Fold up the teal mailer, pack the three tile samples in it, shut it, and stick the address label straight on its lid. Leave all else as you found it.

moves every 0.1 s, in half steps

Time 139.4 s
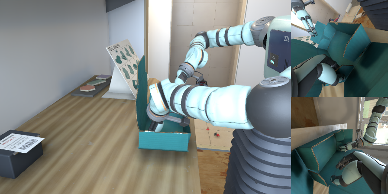C520 R520578453433573514482503402022t513522604i517554604m504560605e574532538 L503596401471595491491487401000t512466603i517456604m503456604e549534323

R504524521506496525500t501515496i500492498m500493499
R499538514507498518500t500499500i500502500m500499500 L502504497
R495554509504500511500i500505501
R495558504
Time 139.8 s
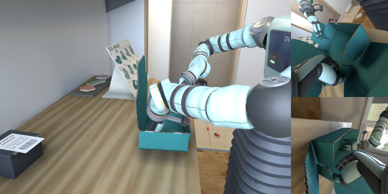C520 R519586456423562516483504401018t513525603i518555605m504556605e580542539 L503596401471595491491487401000t512466603i517457604m503456604e549534323

R497536500
R501510498
hold
R501498498
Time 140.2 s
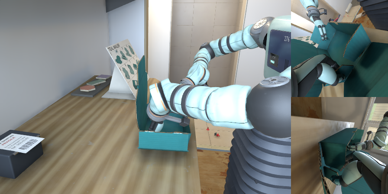C520 R519591456423561516483504402024t513521604i518558605m504557605e582545539 L503596401471595491491487401000t512466603i517457604m503456604e549534323

R500500500
R490512500
R482524501
R489524501
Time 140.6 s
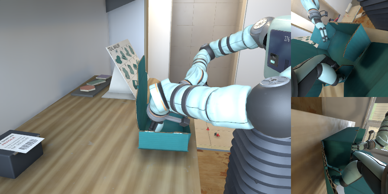C520 R516594457423561516483504402024t513521604i518558605m504557605e581547538 L503596401471595491491487401000t512466603i517457604m503456604e549534323

R497518500
R501510498
R501506498
R498508499
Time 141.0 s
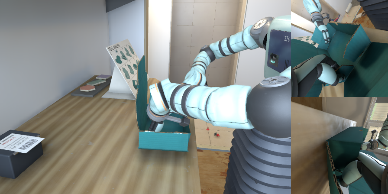C520 R516597456423562516483504401024t513521604i518558605m504557605e581549537 L503596401471595491491487401000t512466603i517457604m503456604e549534323

R496508499
R493506500t500500501
R494506498
R496506492
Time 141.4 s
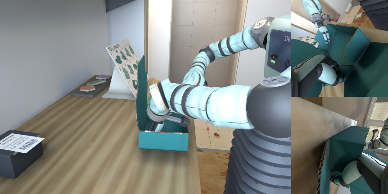C520 R515598456424563516483504402024t513521605i518558605m504557605e581549536 L503596401471595491491487401000t512466603i517457604m503456604e549534323

R497506488
R498504486t500501499
R501504486
hold
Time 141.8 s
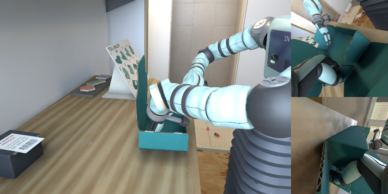C520 R514599453424563516483504401023t513521604i518558605m504557605e579550534 L503596401471595491491487401000t512466603i517457604m503456604e549534323

R502502497
hold
hold
R506500499t499500500
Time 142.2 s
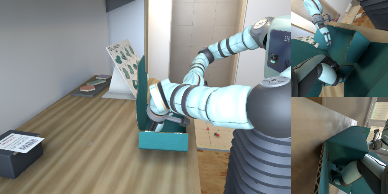C520 R514599453424563516483504401023t513521604i518558605m504557605e579550533 L503596401471595491491487401000t512466603i517457604m503456604e549534323

R507500498
R506500499
Rt500500501
hold
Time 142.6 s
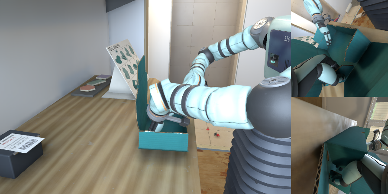C520 R515599453424563516483504401023t512521604i518558605m504557605e579551534 L503596401471595491491487401000t512466603i517457604m503456604e549534323

hold
Ri500497500m500497500
Ri500495500m500495500
Ri500494500
Ri500494500m500495500
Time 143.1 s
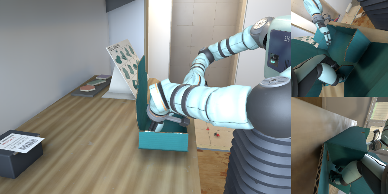C520 R515599453424563516483504402020t512521605i518554606m504554605e579551534 L503596401471595491491487401000t512466603i517457604m503456604e549534323

Ri500494500m500495500
Ri500494500m500495500
Ri500494500m500495500
Ri500494500m500495500
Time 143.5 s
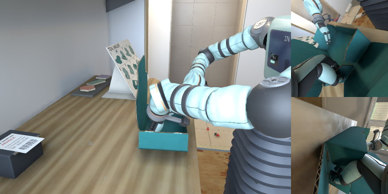C520 R515599453424563516483504402014t512521605i518547606m504548605e579551534 L503596401471595491491487401000t512466603i517457604m503456604e549534323

Rm500495500
Rt501507498i500497498m500499499
Rt502516496i499492496m500498498
Rt503526491i499487493m500495496
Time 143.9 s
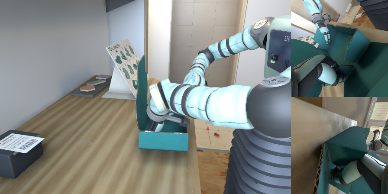C520 R515599453424563516483504402002t513526604i517540604m504544604e579551534 L503596401471595491491487401000t512466603i517457604m503456604e549534323

Rt503528488i498485491m500493496
Rt503524489i499483491
R503502500501498506500t503524489i499481490m501494498
hold
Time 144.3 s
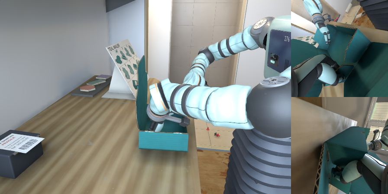C520 R514599453424563515484504401000t513531603i517540604m503540603e579551534 L503596401471595491491487401000t512466603i517457604m503456604e549534323

hold
Rt502525488m500495497
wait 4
L502498497t502486495i500507497m501505498
L502490497t500499500i500501500m500501500
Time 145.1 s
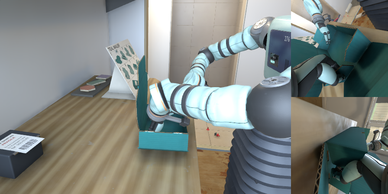C520 R515599453424563515484504401000t513530603i518540604m504540603e579550534 L503596401471595491491487401000t512466603i517456604m503456605e549533323

L501474498t500501500i500499500m500499500
L501458498501500498500t500501500i500498500m500498500
L504446495504500498500t500501499m500498499
L504442488507502498500t500502499i500497500m500498499
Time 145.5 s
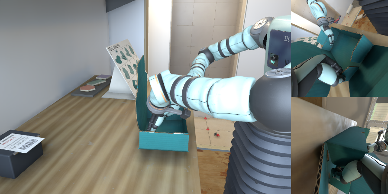C520 R514599453423562515484504401000t513530603i518540604m504540603e579551534 L503588400472596492490489401003t511469604i517454604m503453605e549529321

L509438469515504494500t501509500i500490501m500491500
L512434451523504490500t501515501i500484501m500485501
L515434438529506489500t501518501i501480501m501486501
L515438431533506487500t501516501i501483500m501483500
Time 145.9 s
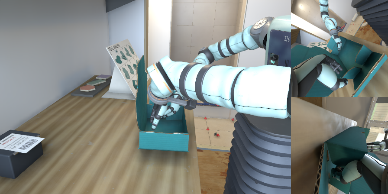C520 R514599453423562515484504401000t513530603i518540604m504540603e579551534 L506574391477597508487505401030t512482604i517439605m503440605e558524311

L507456425534506486500i501490500
L499478423534508488500t500506500
L493496421533506490500e537538478
L490514424529506492500i500499500e527556491
